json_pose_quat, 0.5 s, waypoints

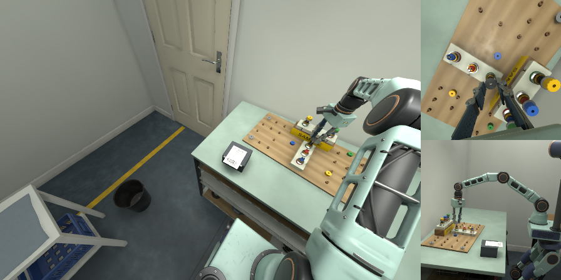R 679 24 114, 0 1 -100, 74 67 0, 30. Base. Camera -20 181 672, 50 38 -78, 61 -80 0
{"arm": {"position": [0.679, 0.024, 0.114], "rotation": [0.001, -0.404, -0.915, -0.003], "gripper": 0.030}, "base": [0.000, 0.000, 0.000]}

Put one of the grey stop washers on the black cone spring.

{"arm": {"position": [0.678, 0.023, 0.107], "rotation": [0.003, -0.404, -0.915, 0.001], "gripper": 0.024}}
